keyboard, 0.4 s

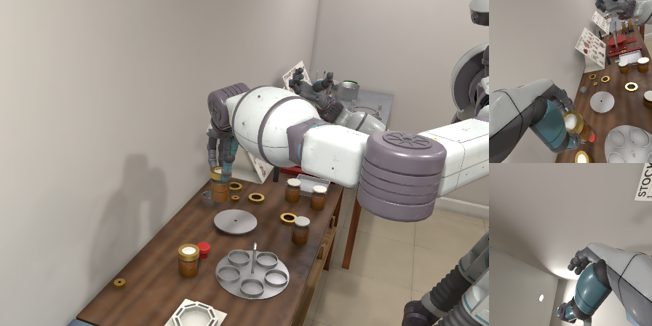R 269 404 1560, 6 -70 -71, -100 0 -8, 81, tips 21 7 153, 33 108 154, 9 108 155. L -22 553 1097, 0 100 0, 31 0 -95, 49, tips 21 -23 153, 34 -93 154, 9 -93 154. Base. Camera 862, 3 43 90, 100 -7 0

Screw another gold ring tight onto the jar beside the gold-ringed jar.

R> a12 f13 s40 e3 L> d58 r53 w55 q21 x15
